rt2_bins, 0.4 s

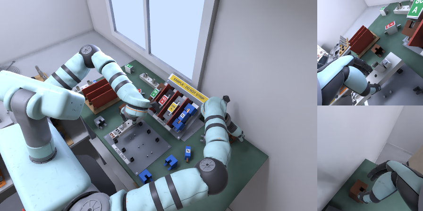R 702 -286 73, 43 9 -90, 1 -100 -9, 41, tips 13 13 105, 18 66 105, 3 66 105. L 407 50 90, 1 -8 -100, 6 -99 8, 26, tips 12 -19 104, 18 -58 105, 3 -59 106. Base. Camera 144 -422 803, 44 49 -76, 74 -67 0

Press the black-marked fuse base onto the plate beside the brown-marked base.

0 128 128 127 129 128 128 125 128 128 128 128 128 128 128 128 128 115 112 95 124 128 118 218 128 128 128 128 128 128 128 128 128 128 128 128
